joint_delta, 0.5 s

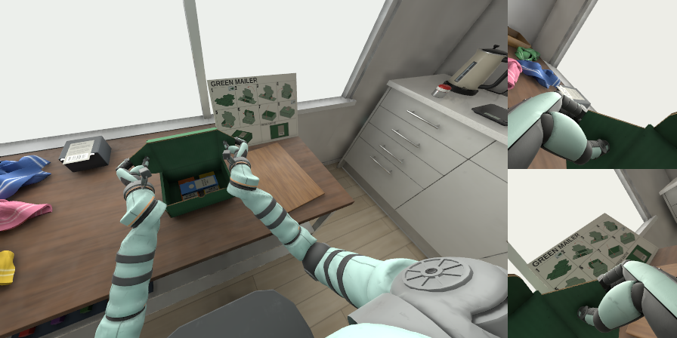R joints 29 10 -20 107 -23 -65 152, 621 -138 928, 89 43 -14, 44 -90 0, 0, tips 12 32 103, 18 45 104, 4 45 105. L joints 26 -1 -15 106 -30 -60 143, 615 127 928, 90 -41 -15, -41 -91 0, 7, tips 13 -28 104, 18 -49 105, 3 -45 105. Torso joints 197. Base. Head -22 39. Camera 167 -32 1314, 59 -29 -75, -36 -93 7

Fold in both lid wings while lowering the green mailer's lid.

R495445471498438458522499t501510497i500496499m500493497 L511498430491454417597493t501487496i500510496m500506497 B500500500
